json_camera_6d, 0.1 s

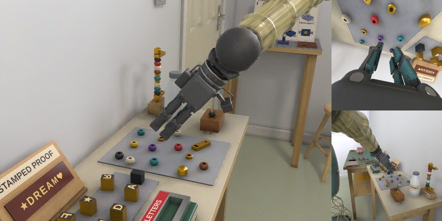R 0 31 784, -61 65 45, -29 34 -90, 29. Camera 399, 2 -93 -36
{"arm": {"position": [0.000, 0.031, 0.784], "rotation": [0.735, 0.678, 0.021, -0.288, 0.340, -0.895], "gripper": 0.029}}

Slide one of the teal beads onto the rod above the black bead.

{"arm": {"position": [-0.028, 0.051, 0.768], "rotation": [0.732, 0.681, 0.021, -0.286, 0.335, -0.898], "gripper": 0.029}}
